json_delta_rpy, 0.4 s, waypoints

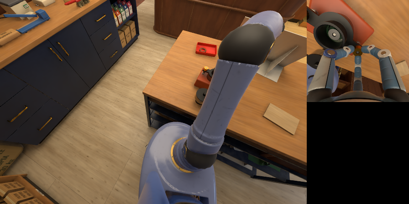R 493 -211 132, 0 0 -100, -26 -96 -1, 19, tips 0 -18 146, 15 9 146, -14 9 146. Base. Head 8 62. Camera 4 160 628, 47 6 -88, 14 -99 0

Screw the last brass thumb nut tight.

{"arm": {"position": {"x": -0.3, "y": 1.5, "z": 0.4}, "rotation": {"roll": -0.1, "pitch": 0.4, "yaw": -53.0}, "grip": 0.03, "thumb": {"thumb_x": 0.0, "thumb_y": 12.2, "thumb_z": -5.8}, "index": {"index_x": -14.1, "index_y": -9.9, "index_z": -8.0}, "middle": {"middle_x": 13.1, "middle_y": -9.6, "middle_z": -7.9}}, "base": {"forward": 0.0, "left": -0.1, "turn_left": 0.0}, "head": {"pan": -0.2, "tilt": 0.0}}
